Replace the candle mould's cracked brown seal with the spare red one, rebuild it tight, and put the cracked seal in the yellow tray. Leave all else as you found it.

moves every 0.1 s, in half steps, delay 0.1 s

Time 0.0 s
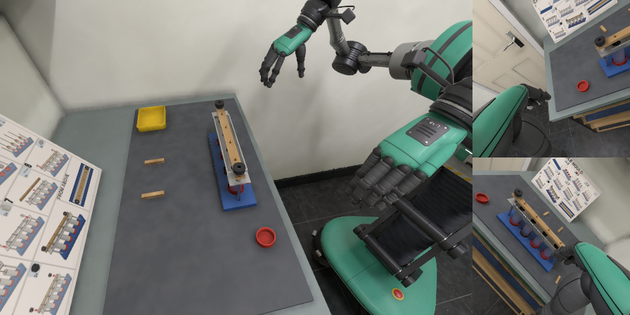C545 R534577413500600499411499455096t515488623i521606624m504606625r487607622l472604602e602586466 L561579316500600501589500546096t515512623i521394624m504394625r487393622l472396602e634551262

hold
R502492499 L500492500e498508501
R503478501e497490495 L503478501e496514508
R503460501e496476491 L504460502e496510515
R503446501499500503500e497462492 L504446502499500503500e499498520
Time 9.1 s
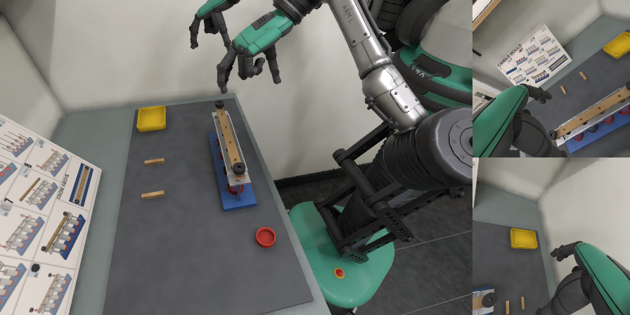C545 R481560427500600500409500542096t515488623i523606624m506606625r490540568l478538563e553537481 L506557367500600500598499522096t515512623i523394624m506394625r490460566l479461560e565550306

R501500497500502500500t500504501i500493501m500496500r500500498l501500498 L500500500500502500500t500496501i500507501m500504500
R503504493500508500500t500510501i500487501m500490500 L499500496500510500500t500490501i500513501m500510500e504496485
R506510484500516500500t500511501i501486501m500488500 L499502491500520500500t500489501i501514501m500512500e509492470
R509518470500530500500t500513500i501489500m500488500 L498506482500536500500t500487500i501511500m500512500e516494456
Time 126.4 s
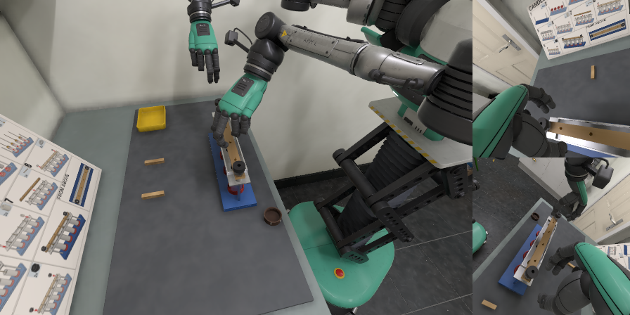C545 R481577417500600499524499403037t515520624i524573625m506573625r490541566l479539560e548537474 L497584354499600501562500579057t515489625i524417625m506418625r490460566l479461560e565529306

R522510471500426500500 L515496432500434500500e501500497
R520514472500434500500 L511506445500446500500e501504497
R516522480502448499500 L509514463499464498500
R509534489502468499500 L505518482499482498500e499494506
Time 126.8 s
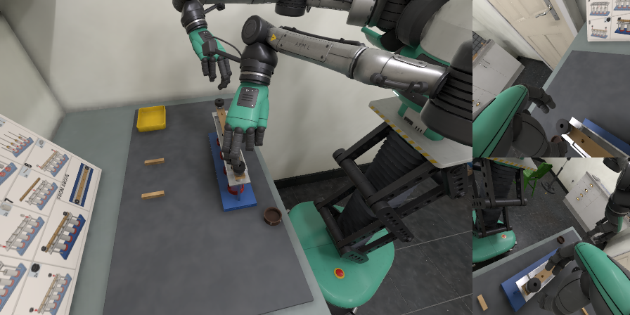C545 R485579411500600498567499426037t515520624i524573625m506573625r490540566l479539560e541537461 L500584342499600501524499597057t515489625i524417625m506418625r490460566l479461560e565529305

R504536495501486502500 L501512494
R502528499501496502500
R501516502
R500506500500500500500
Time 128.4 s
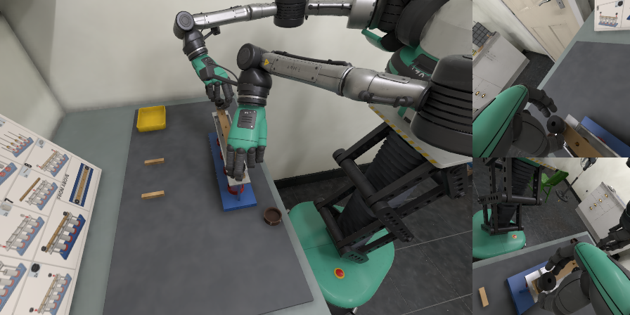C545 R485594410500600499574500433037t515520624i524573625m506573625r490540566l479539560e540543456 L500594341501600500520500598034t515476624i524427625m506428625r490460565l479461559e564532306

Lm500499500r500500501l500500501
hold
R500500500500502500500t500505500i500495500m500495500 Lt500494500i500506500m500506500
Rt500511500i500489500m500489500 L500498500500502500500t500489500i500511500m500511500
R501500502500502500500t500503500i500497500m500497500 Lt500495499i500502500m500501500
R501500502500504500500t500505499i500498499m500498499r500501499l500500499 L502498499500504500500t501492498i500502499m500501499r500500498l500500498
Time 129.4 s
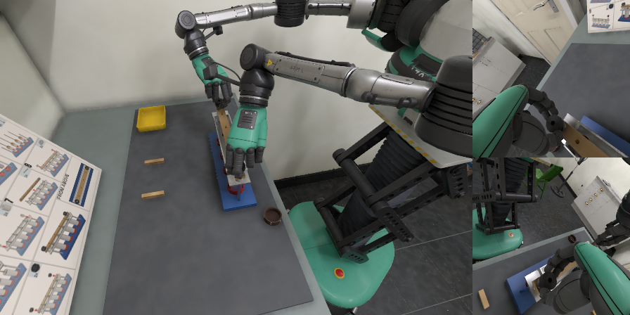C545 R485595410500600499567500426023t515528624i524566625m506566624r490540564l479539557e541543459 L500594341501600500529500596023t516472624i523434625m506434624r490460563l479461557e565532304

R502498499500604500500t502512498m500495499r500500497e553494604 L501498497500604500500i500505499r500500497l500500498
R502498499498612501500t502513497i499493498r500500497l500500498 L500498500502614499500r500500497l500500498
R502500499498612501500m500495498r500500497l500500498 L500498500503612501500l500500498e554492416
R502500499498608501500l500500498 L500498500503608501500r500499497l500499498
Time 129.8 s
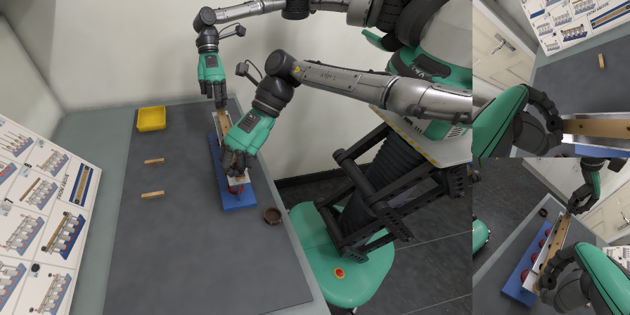C545 R485594411500600500510500400022t515528624i524566625m506565625r491540560l479540554e550542477 L500594341501600499580499560022t516472624i524434625m506434624r490460560l479460554e572529290

R502498499498602501500r499501498l500501498 L498498501501604502500
R502498499498596501500e532478534 L498498501501598502500
R502498499498594501500 L498498501503594501500r499499499l500499499
R502498499498590501500r500501499l500501499 L498500501502592499500e522516476
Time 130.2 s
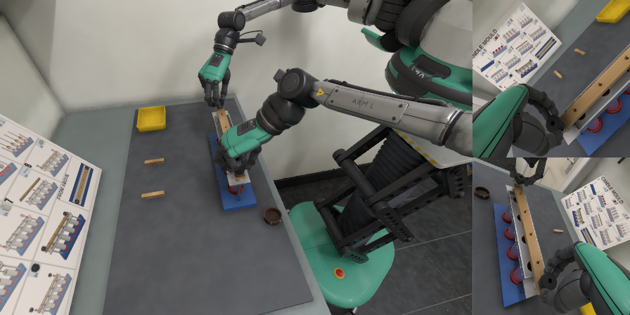C545 R485594410500600500442499418022t514528624i524565625m506566625r490541558l479540552e559539488 L500595341501600499600499493022t516472624i524434625m506434624r490459557l479459552e581530277

R500498500500588500500e498498497 L498498501503590501500
R500498500500588500500 L498498504503588501500t500486496m500504499r500498499
R500498500501590502500t505512497m500493498r500501499 L498498504503588501500e487560509
R499498498503590501500 L498498504503590501500e476580521
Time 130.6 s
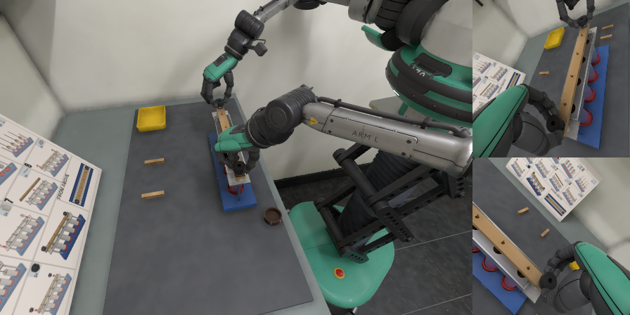C545 R485594410500600498406500466022t513529624i524566625m506566625r490541557l478541551e559538488 L500594341501600499577499436022t516472624i524434625m506434624r490458556l478458551e584534274

R499498498503598501500 L499498503502598499500
R499498498502606499500e444492427 L501498504502606499500
R499498498502612499500e442484414 L501496504502612499500
R499498498503612501500 L501496504502614499500
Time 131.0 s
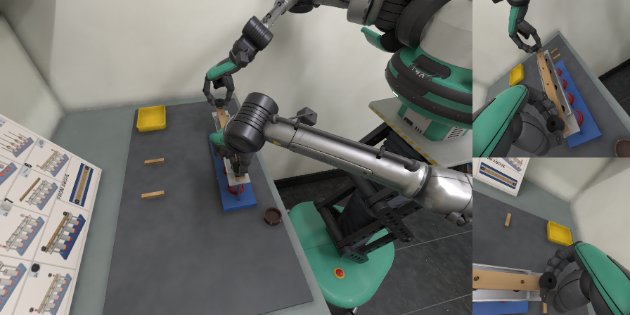C545 R485595410500600498405500532022t515529624i524566625m506566625r490542556l478541551e551538478 L500595341500600499522499402022t516472624i524434625m506434624r490457556l478458551e577546281

R501498497504600499500e456500412 L502496506501602497500
R501498497502580499500 L502496506501582497500
R500496500502550499500 L502496506501550497500
R502498499502524499500 L504496507499522498500
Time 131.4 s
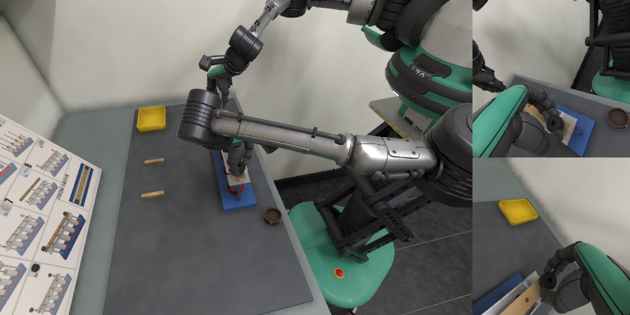C545 R485595410499600498446501584022t515529624i524566625m506566625r490542556l478541551e542537463 L500594341500600500456500410022t516472624i524434625m506434624r490457556l478458551e565545302

hold
L503496505
L503496505500502500500
hold
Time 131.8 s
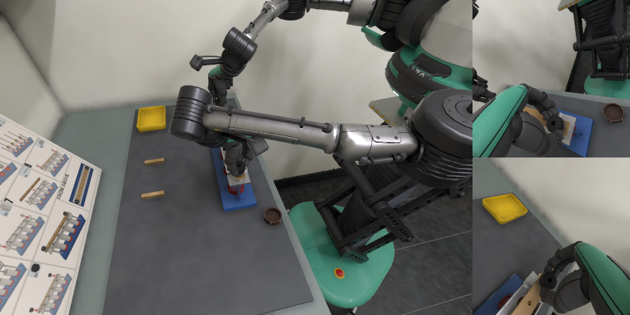C545 R485595410499600499455501589022t516529624i524566625m506566625r490542556l478541551e541538460 L500594341501600500447500415022t516472624i524434625m506434624r490457556l478458551e564545306

hold
R500498500500496500500t501508498i499495499m500496499r500501500 L503496505499498498500t499491498i499503499m500502499
R500498500500492500500t500502500i500499500m500499500r500501500 L503496505499494498500t500498500i500501500m500501500
R502496499500480500500t500499500i500501500m500501500r500499500 L502496503499482498500t500501500i500499500m500499500
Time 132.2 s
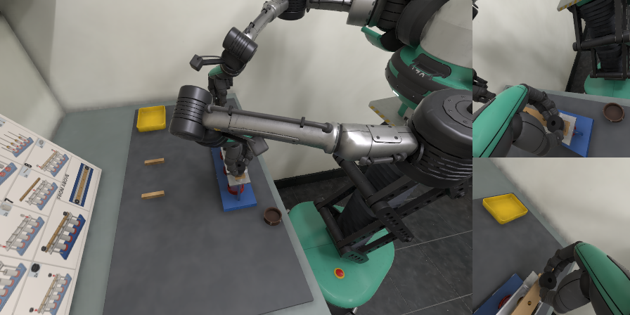C545 R485595410499600499455501589022t516529624i524566625m506566625r490542556l478541551e541538460 L500594341500600500447500415023t516472624i524434625m506434624r490457556l478458551e564545306

R500498500500464500500t500499500i500501500m500501500r500499500 L502498503500464500500t500501500i500498500m500498500e518500447
R500498500501434502500t500498500i500502500m500502500 L501500502500434500500t500501499i500497500m500497500
R501498502501406502500t500498500i500502500m500502500e536486572 L502500499500406500500t500501499i500497500m500497500
R502498503500390500500t500494500i500504500m500505500r500499502l500499501 L502500499500390500500t501502499i500497500m500497500
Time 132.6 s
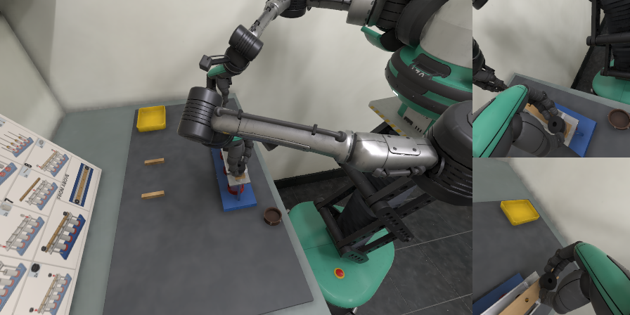C545 R485595410499600499434501575027t516526624i524568625m506568626r490542556l478541551e543538466 L500594341501600499469499405028t516476625i524432625m506432624r490457556l478458551e568545297

R502498503500388500500r500498503l501497503 L503498501501386502500e567484402
R502500503500392500500r500499506l500498505 L504500502501390502500t500502500i500498500m500498500r500501502l500501502
R501500504500398500500i500501500r500500504e552504564 L501500502501396502500t499502501m500498501r500502506l500501503
R499496503498402501500r500500503l500500502 L500498500501402502500i500498501r500501504l501503504
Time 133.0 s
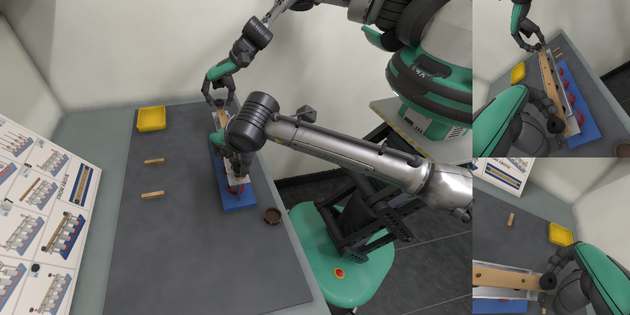C545 R485595410500600500400500510036t515521624i524572626m506573626r490540560l479539554e553537482 L500595341501600499543499410033t517478624i524429625m506429624r490457556l478459552e580543278

R498498501498406501500r500500502l501500502 L500498500501408502500r500503504l501501505
R500502500498408501500r500500502 L503502501501410502500t499500500m500499500r500502504
R498500501498410501500r500500502l500500502 L500500500498410501500l500499503
R497500502497410499500r500500502l500500502 L499500498498408501500r500500502l500500502
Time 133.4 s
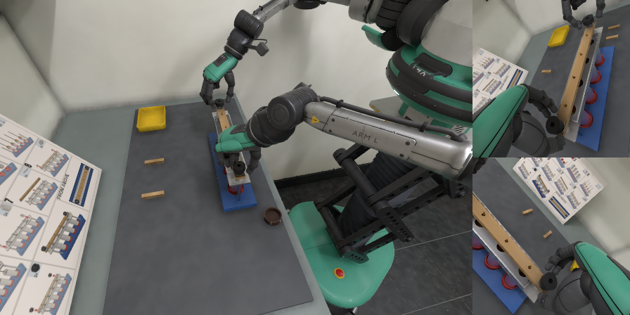C545 R485594410500600500415500447037t515521624i524572626m506573626r490540563l479539557e559538488 L500594341501600500589499454037t516479625i524427626m507428625r490461563l479461557e584535274

R497500502497406499500 L497500499498406501500r500500502
R498502501499402498500l500500501 L500498500498402501500r500499501
R500500500500398500500e456514452 L500498500497398499500r500499501
R499500498500394500500r500500501 L499498498497392499500e445500573
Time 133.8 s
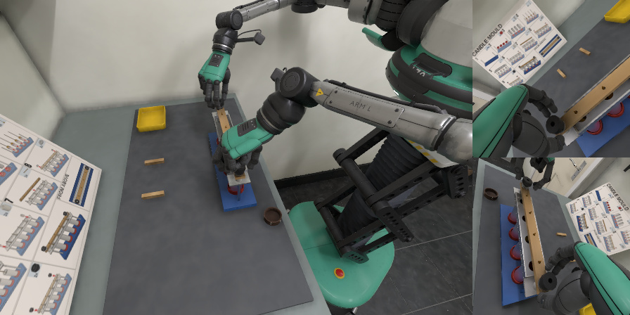C545 R485594411499600500464499407037t515521624i524572626m506573626r491540565l479539559e557541486 L500595341500600501599499516037t515479624i524427626m507427625r490460565l478461559e579533279

R499498498500388500500 L499500498497388499500
R499498498499386498500 L499498498497386499500e447506593
R499500498499394498500 L503500501499394498500
R500500500502414499500 L503500501499412498500
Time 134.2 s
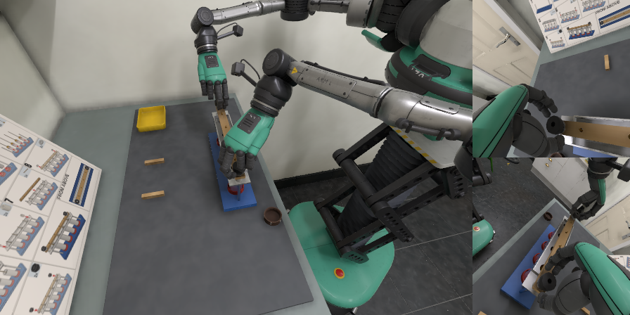C545 R485594410499600499537499407037t515521624i524572626m506573626r491540566l478539559e546543471 L500595341500600501561500579037t515479624i524427626m507427625r490460566l478461559e569534294

R502498499503440501500 L504500499499440498500
R502496499503470501500 L504500499498470497500
L503498501499490498500
hold
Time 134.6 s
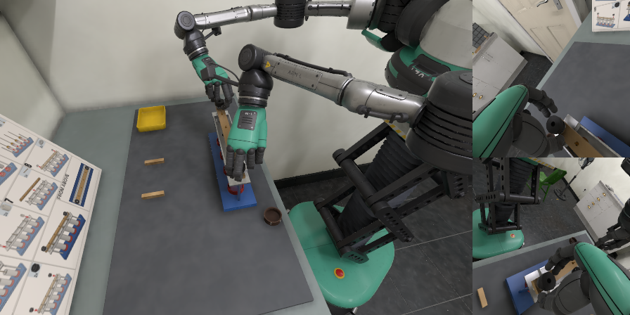C545 R485595410499600498573499432037t515521624i524572626m506573626r491540566l478539559e540544456 L500595341500600500521500598037t515479624i524427626m507427625r490460566l478461559e564537305

R501500502502500499500
hold
hold
hold
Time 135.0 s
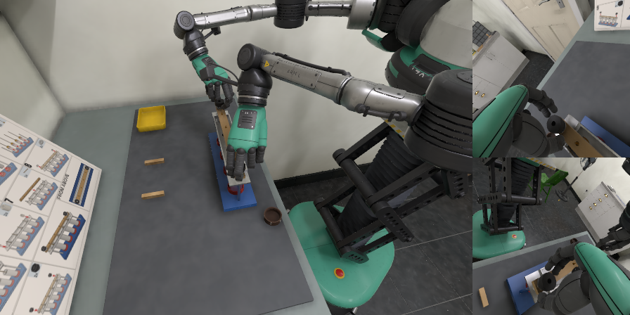C545 R485594410500600499574500433037t515521624i524572626m506573626r491540566l478539559e540544456 L500594341500600500520500598037t515479624i524427626m507427625r490460566l478461559e564537305

hold
Rt500505500i500494500m500494500 Lt500495500i500507500m500505500
R500500500500502500500t500510500i500489500m500489500 L500500500500502500500t500489500m500511500
R500500500500504500500t500503500i500498500m500498500 L500500500500504500500i500507500
R500500500500506500500t500508499i499497499m500497499r500500498l500501499 L500498500500506500500t500501500i500506500
